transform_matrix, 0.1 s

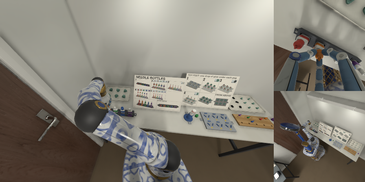R 480 288 878, -1 0 -100, -34 -94 0, 17, tips 0 -16 146, 14 8 146, -14 8 146. Base. Camera 18 135 1507, 67 -14 -73, -20 -98 0
matrix: 0.942 -0.336 -0.007 0.480 -0.336 -0.942 0.002 0.288 -0.008 0.001 -1.000 0.878; gripper: 0.017; thumb: 0.000 -0.016 0.146; index: 0.014 0.008 0.146; middle: -0.014 0.008 0.146
base: 0.000 0.000 0.000

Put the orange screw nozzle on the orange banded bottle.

matrix: 0.680 -0.733 -0.010 0.480 -0.733 -0.680 -0.003 0.288 -0.004 0.009 -1.000 0.875; gripper: 0.002; thumb: 0.000 -0.010 0.143; index: 0.005 0.004 0.143; middle: -0.006 0.004 0.143
